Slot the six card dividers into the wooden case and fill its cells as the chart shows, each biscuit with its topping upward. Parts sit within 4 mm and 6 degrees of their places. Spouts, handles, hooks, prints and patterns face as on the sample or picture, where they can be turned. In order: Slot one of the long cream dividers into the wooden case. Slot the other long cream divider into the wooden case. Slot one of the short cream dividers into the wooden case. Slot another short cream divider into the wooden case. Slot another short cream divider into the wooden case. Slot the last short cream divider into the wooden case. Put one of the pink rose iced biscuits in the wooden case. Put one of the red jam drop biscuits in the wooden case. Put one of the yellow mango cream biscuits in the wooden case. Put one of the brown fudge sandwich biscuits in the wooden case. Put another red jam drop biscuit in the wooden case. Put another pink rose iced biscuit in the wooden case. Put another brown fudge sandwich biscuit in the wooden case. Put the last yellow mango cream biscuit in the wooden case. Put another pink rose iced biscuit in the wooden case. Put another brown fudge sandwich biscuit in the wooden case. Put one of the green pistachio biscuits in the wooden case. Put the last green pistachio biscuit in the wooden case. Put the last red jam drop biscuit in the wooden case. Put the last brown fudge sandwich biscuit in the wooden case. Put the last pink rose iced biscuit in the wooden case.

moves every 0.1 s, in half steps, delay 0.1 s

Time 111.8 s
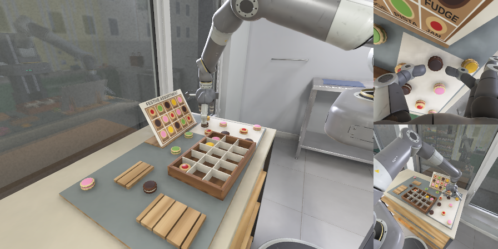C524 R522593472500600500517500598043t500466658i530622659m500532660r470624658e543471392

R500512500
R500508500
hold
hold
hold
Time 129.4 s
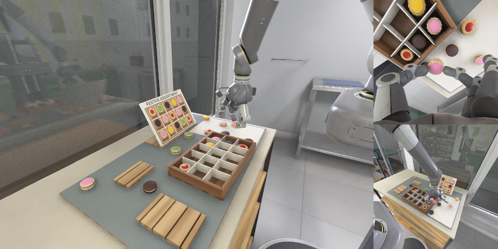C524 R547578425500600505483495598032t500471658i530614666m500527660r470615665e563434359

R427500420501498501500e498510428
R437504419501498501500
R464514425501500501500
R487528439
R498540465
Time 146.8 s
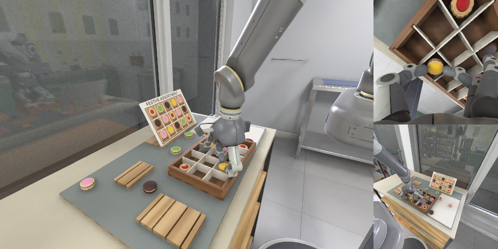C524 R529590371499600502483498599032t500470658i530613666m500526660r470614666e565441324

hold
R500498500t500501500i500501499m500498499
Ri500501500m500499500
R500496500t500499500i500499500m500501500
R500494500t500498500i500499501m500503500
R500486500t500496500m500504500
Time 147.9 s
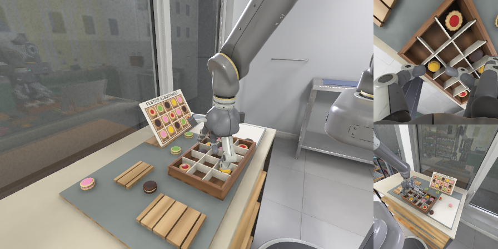C524 R518581370497600501481498598042t500466658i530620661m500532660r470620661e568439323

R395492490499496507500i500505496r500505496
R394498491499494507500i500504496
R395500490497494509500r500502498e462540502
R394500491497496509500i500501499r500501499
R395500490497494509500
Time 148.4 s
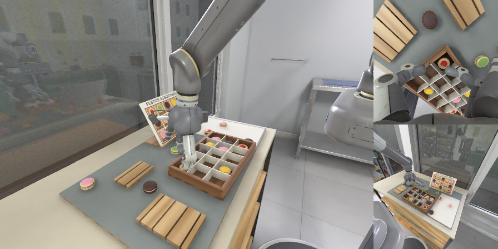C524 R489580368491600499477499597043t500466658i530625657m500532660r470624657e558449323

R395500490497494509500
R394500491497496511500
R395502490497496511500
R395500490496494510500
R394500491497494509500e459558525
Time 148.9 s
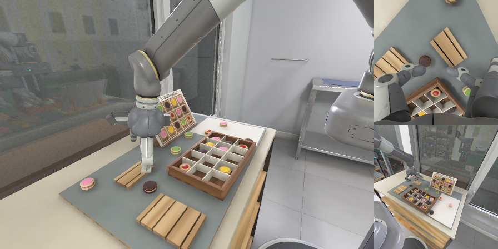C524 R460580365485599496472499596043t500466658i530624657m500532660r470625657e547462329

R392500493497494509500e461564526
R394502491496494510500e459568536
R398504493496496510500
R404510493496496510500
R414522494497496509500
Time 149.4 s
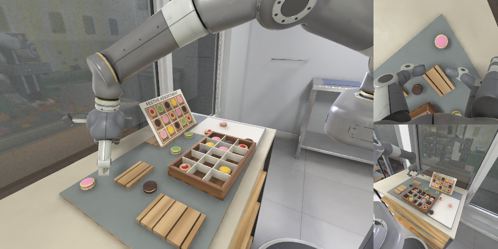C524 R432581362479598493467500594043t500466658i530624657m500532660r470625657e536483340

R428534494497498509500
R453536496
R479528499499498504500
R493516502
hold
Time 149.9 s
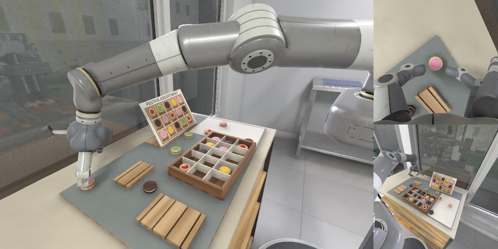C524 R421589361476597492465500594043t500466658i530624657m500532660r470625657e531499349

hold
R500500500
hold
R499508501
R497516500499502501500
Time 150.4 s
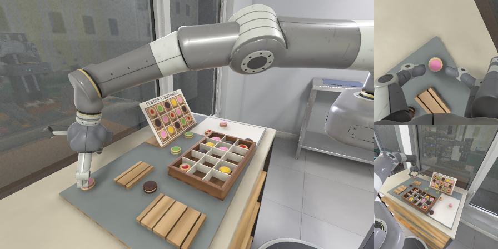C524 R420590361476597491465500594043t500466658i530624657m500532660r470625657e531499349

R497522500
R497520500
R499518501
R500514500
R500508500500498500500
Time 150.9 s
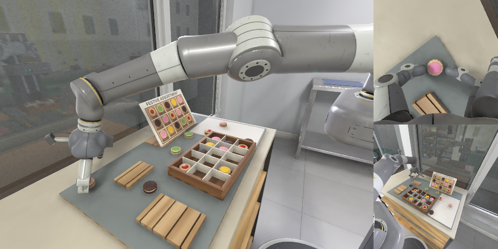C524 R420595362475597491466500594043t500466658i530624657m500532660r470625657e531503351

R500502500
hold
hold
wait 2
Rt500506500m500495500
hold
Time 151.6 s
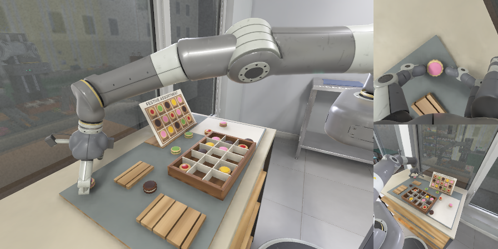C524 R420596362475597491465500594043t500466658i530624657m500532660r470625657e531504351

Rt500506500m500495500
Rt500501499i500499501m500497498r500499501
Rt500499500i500500499m500498500r500500499
Ri500500499m500498499r500499500
Rt500502499i500497503m500495499r500497503
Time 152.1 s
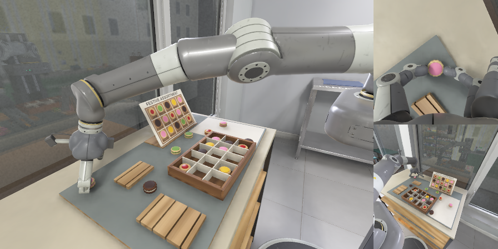C524 R420596362475597491465500594032t500470658i530623658m500526660r470624658e531504351

Rt500505498i500495504m500491497r500495505
Rt500501500i500501500m500499500r500501499
Rt500503499i500500499m500497499r500500499
Rt500504498i500494505m500495498r500496503
Rt500503499i500492507m500496499r500492506
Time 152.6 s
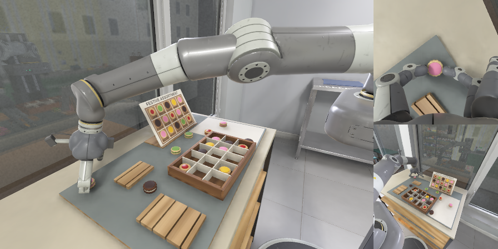C524 R420596362475597491465500594031t500470658i530622660m500525660r470622659e531504351

Ri500496503
R500496500m500497499r500492506
R500486500i500502498r500494504
R503470500500498500500t500502499i500504497m500498499r500497503
R511448500500494500500i500506495r500501500
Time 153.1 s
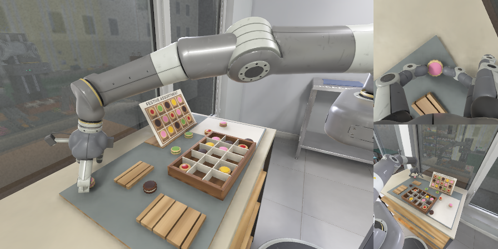C524 R420593362475596491465500594031t500470658i530611668m500525660r470611667e531501350

R524438498500486500500i500507494r500503498
R545440497500476500500i500506495r500503497
R565452494501470499500i500507495r500504497e526406459
R579466493501466499500r500504497
R590480490501464499500i500506495
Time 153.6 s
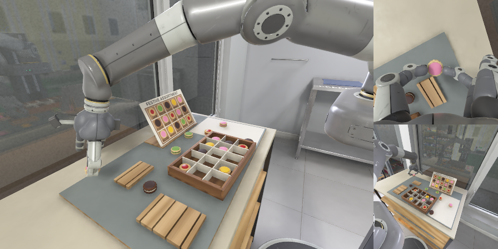C524 R431579360477596486447499585031t500470658i530616664m500525660r470615664e537476341

R596492490501464499500
R599498490501464499500t500501500i500501499r500501499
R596500490501464499500
R595500492501462499500i500498501
R596502493501462499500e533446507
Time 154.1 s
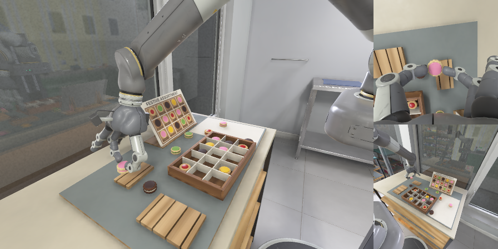C524 R457577357481596480422497562031t500470658i530620661m500525660r470617663e548454340

R596502493500464497500
R596500490500464497500
R596500493501464499500
R596500493501464499500
R596500493501464499500
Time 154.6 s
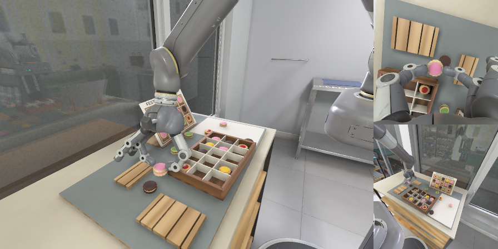C524 R484578354489596476405497531031t500470658i530618662m500525660r470617663e558440344

R595500495501464499500e533464512
R595500500500464497500e531468514
R593500507499464499500e530470521
R588504519500464500500
R571518527501470499500
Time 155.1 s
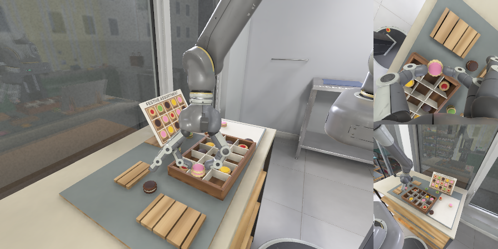C524 R511577354497596474400496497031t500470658i530618662m500525660r470617663e567430350

R550534529500480497500
R526544519500490497500
R509544508
R500534503
R500522500
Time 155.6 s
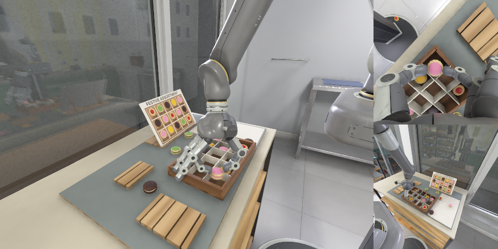C524 R520587359501597474401497484031t500470658i530618662m500525660r470617663e562435355

R501512501
R500504500
R500502500
hold
hold
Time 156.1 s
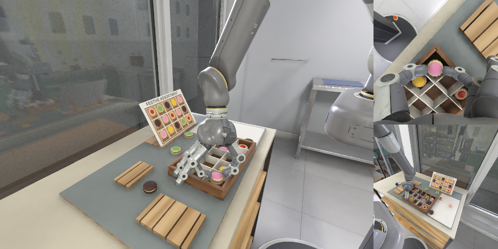C524 R520590359501597474401497484031t500470658i530618662m500525660r470617663e561436355

hold
Rm500499500
R500498500t500501500m500499500
R500496500t500498500m500502500
R500494500t500496500m500503500
R500488500t500495500m500505500
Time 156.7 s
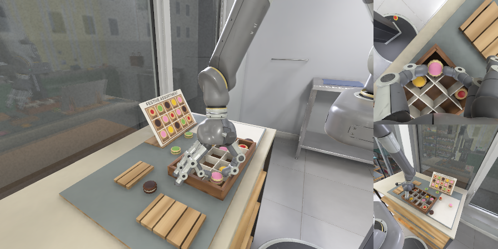C524 R520589359501597474401497484033t500470658i530618662m500526660r470617663e561435355

R494480500i500503497m500505500r500504497
R473474499504500501500i500505496m500504500r500505496
R446476498508500500500t500499500i500505496r500506495
R419482494511498500500e485522452
R402490494516498501500i500502498
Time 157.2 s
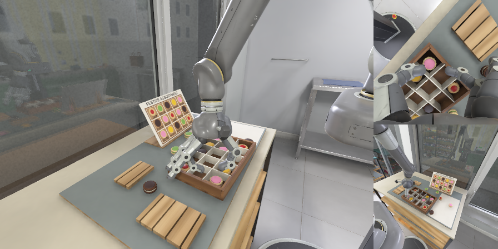C524 R512584358501598478401497484042t500466658i530623658m500532660r470623659e561436349

R397496494516500501500
R397500494516500501500r500501499
R395504496517500503500
R400508494517500503500i500501500
R414516494514500503500
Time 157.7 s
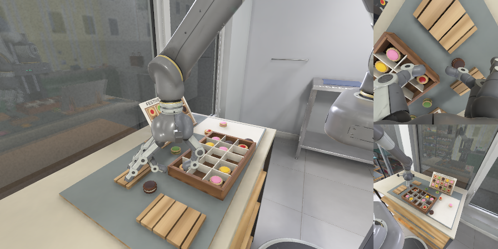C524 R483583357501600493401500483043t500465658i530624657m500532660r470624657e551451337

R429524495511498503500
R456526499
R480522500503500503500e487526490
R496512501
R500504500
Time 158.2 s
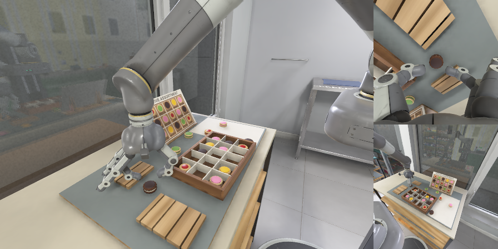C524 R470589357501600500402501482043t500465658i530625657m500532660r470625657e546461333

hold
hold
hold
hold
R500508500
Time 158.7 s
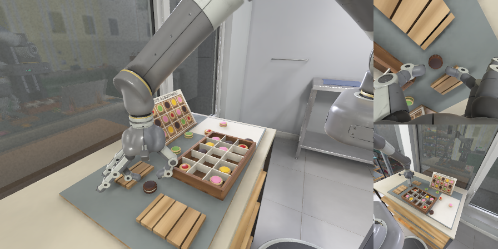C524 R470589357500600500402500483043t500465658i530625657m500532660r470625657e546461334

R499518501
R499522501
R499522501
R500518500
R500514500
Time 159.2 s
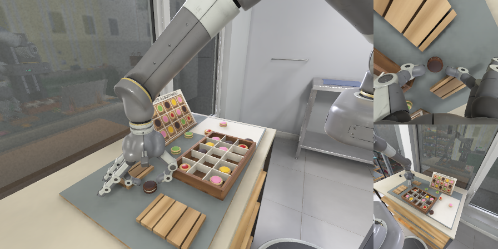C524 R469595357500600500402500483043t500465658i530625657m500532660r470625657e544465334

hold
hold
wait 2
Rt500507500m500495500
hold
Rm500495500
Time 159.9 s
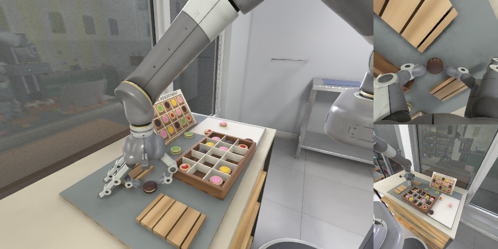C524 R469596357500600500402500483038t500468658i530625657m500530660r470625657e543465334

Rt500501499i500499501m500498499r500499501
Rt500502499i500497503m500495498r500495504
Rt500499499i500499500m500498499r500500501
Rt500501499i500498501m500495499r500497502
Rt500503498i500494505m500492497r500493505
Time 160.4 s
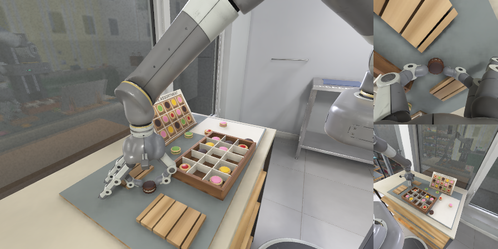C524 R469596357500600500402500483032t500471658i530622659m500526660r470622659e543465334

Rt500504498i500492506
Rt500505498i500492506r500492506
Rt500504499i500492506m500494498r500492505
Ri500492505r500492505
Rt500503499i500492505m500495499r500492505
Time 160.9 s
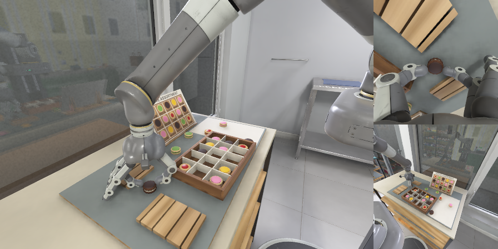C524 R469596357500600500402500482032t500470658i530613666m500525660r470611667e543465334

R500496500i500492505m500496499r500496503
R500486500t500502499r500497502
R503468500i500499501m500497499r500499501
R504448501i500504498r500502499
R513432504t500501499i500506496m500498499r500505497
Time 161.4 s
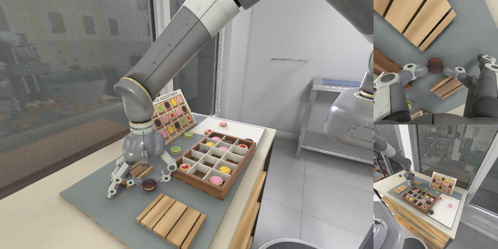C524 R469591357500600500402500482032t500471658i530605672m500526660r470606670e546460334

R527418507i500507495r500507496e538442495
R547420512i500507495r500507496e549432495
R570436518t500501500i500506496r500505497e554428502
R587460526r500503498e554434508
R594484527e550444509
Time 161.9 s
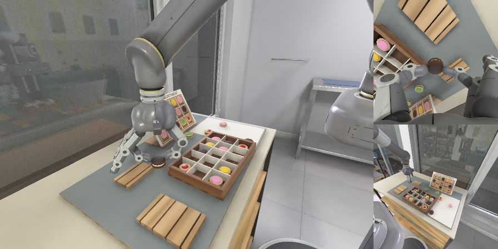C524 R482572360499600500402499483032t500470658i530614665m500525660r470614665e559442335

R597506527t500502499e540456511
R592524526e527468512
R577544522e507488513
R553564515e485510510
R530566507m500497499e473524507
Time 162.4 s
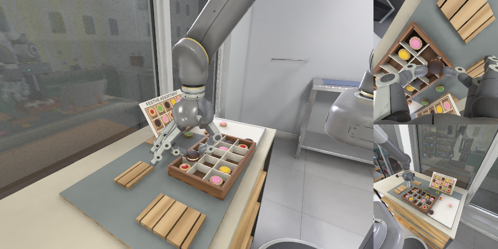C524 R505578367499600500402499483032t500470658i530615665m500525660r470615665e564436338

R511554503e473526505
R504536501e479520505
R501522501t500502500r500499500e486514503
R500514500e490508502
R500508500e494506500
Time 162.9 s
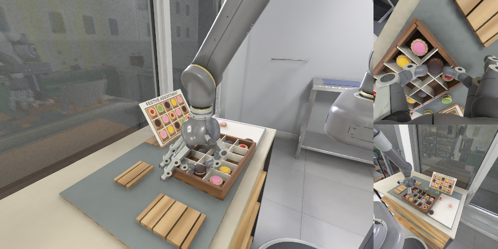C524 R508589367500600500402500482032t500470658i530615665m500525660r470614665e559440339

R500504500
Rm500498499r500501500
Rt500501499
Ri500501499r500502499
Ri500502499
hold
Rt500502499
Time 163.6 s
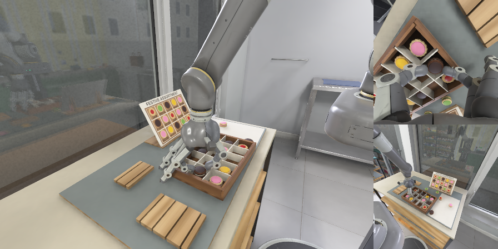C524 R508590367500600500402500482032t500470658i530617663m500525660r470616664e559441339

Rt500501500i500499500m500499500
R500498500t500500501m500499500
Rt500498500m500502500
R500496500t500497500m500503500
R501492501t500495500i500503498m500506500r500503498
R501484501i500506496m500505500r500505496
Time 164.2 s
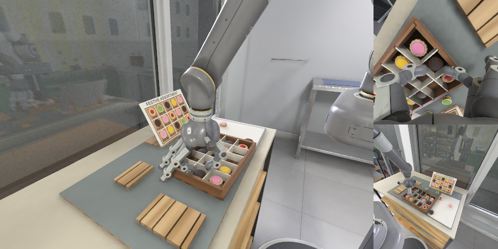C524 R508589367500600500402500482035t500469658i530616663m500527660r470616664e559440339

R494478511t500498500i500506495r500506495
R483474531i500504496r500505496
R472478554i500502498r500504497
R461486574i500503497
R456494583i500503497e468524539
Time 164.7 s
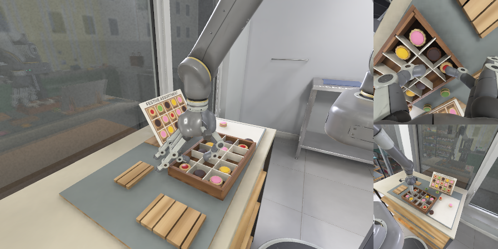C524 R504584376500600500402500483042t500466658i530620661m500532660r470624657e558440345

R454498587i500505496r500501499e465530541
R454502587i500505496e465532547
R456506588e465536550
R460512578i500504496e468538547
R465518564i500502498e472538540
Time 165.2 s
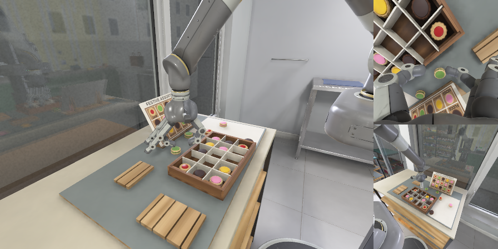C524 R491584400500600500402500483042t500466658i530623658m500532660r470623658e549449357

R476522544e478532529
R489522523
R496516507
R499508501
hold
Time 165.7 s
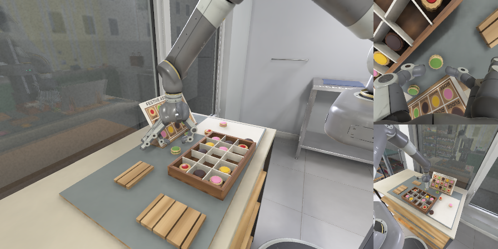C524 R487589408500600500402500483042t500466658i530625657m500532660r470623658e545455362

hold
hold
R500508500
R499516499
R499520499
R499520499
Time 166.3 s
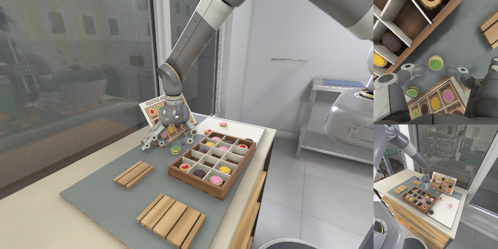C524 R487592408500600500402500482042t500466658i530625657m500532660r470623658e544457362

R500518500
R501514501
R500508500
hold
hold
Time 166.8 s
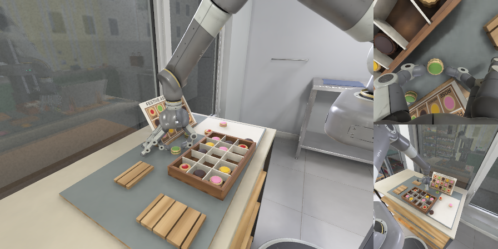C524 R487596408500600500402500483042t500466658i530625657m500532660r470623658e543459363

hold
Rt500506500m500495500
hold
Rm500495500
Rt500502499i500499501m500498499r500501499
Rt500501500i500500499m500498500
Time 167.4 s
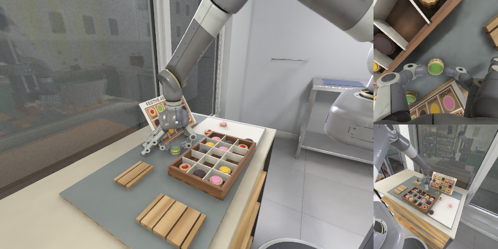C524 R487596408500600500402500482032t500471658i530625657m500527660r470623658e543459363

Rt500500499i500499501m500497499
Rt500502499i500495504m500494498r500499501
Rt500503498i500493506m500491497r500494505
Ri500492506m500493497r500491507
Ri500492506r500491507
Ri500492506m500495498r500492506
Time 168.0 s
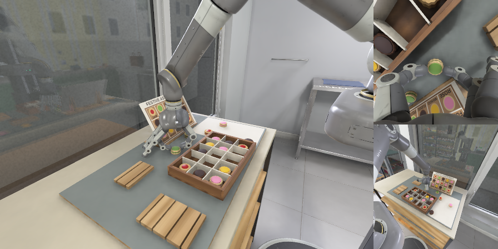C524 R487596408500600500402500482032t500470658i530617663m500525660r470616665e543459363

Rt500503499i500492505m500496499r500494504
Ri500492505r500498501
R501494501t500502499i500495503m500497499r500501499
R501486501i500501500r500502499
R501468499t500501499i500504498m500498499r500501499
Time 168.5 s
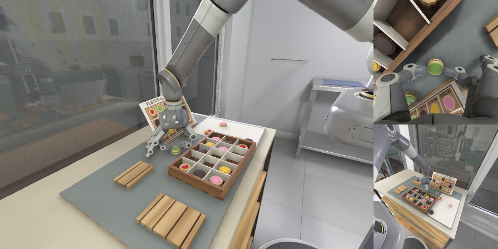C524 R487595408500600500402500483032t500470658i530606670m500525660r470611668e543458363

R503450497i500506496r500503498
R507432493i500506496r500506495
R515416484i500506496r500505496e536448474
R529420467i500505497r500503497e543442464
R546442447i500503498r500502498
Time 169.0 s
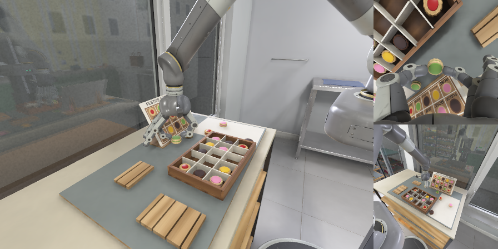C524 R489578405499600500402499482032t500470658i530615665m500525660r470616664e552445357

R556474437i500501499
R559506434i500503498
R550536443
R535560461t500501500
R518566481e474528495
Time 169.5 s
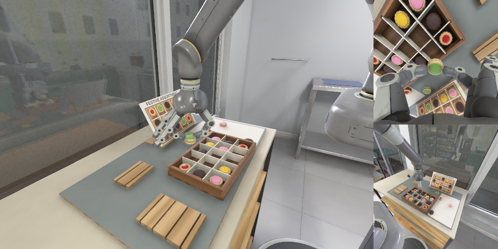C524 R503577389499600501402499483032t500470658i530617663m500525660r470617663e559438350

R506554494e473530499
R500536497e479522505
R501524499e486514506
R501514501e493508504
R500508500e497506503
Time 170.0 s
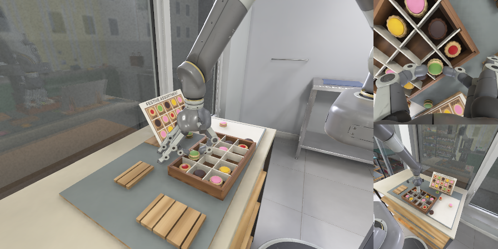C524 R505589388500600500402500483032t500470658i530618663m500525660r470617663e554443350

R500504500e499502501
Re499500501
hold
hold
R500498500
